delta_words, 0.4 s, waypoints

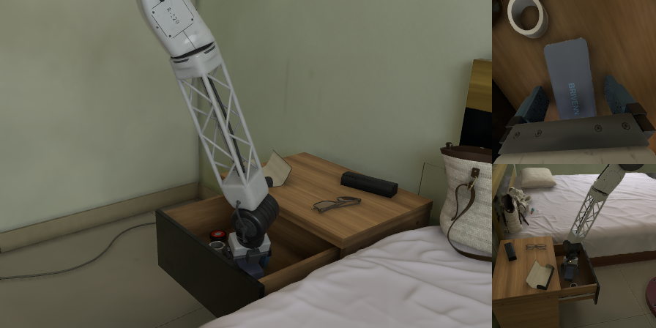R 6 701 1148, -13 92 37, 94 0 33, 93. Camera 720, 0 35 94, 100 -1 0

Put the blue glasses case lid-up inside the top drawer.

R right 3 up 146 near 6 tipaway 0
